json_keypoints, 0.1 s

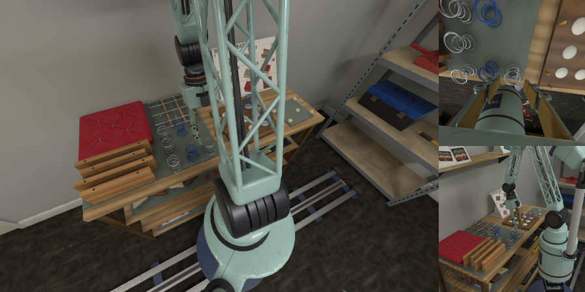R 308 -220 124, -20 13 -97, -53 -85 0, 72. Base. Head -58 54. Camera 18 148 687, 31 -50 -81, -85 -53 0
{"arm": {"points": [332.4, -235.6, 240.0, 332.4, -181.3, 123.6, 283.6, -259.2, 123.5]}, "base": [0.0, 0.0, 0.000], "head": [-1.012, 0.944]}

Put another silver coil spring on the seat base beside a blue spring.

{"arm": {"points": [331.0, -235.3, 231.0, 331.0, -180.9, 114.6, 282.2, -258.9, 114.5]}, "base": [0.1, 0.1, 0.000]}
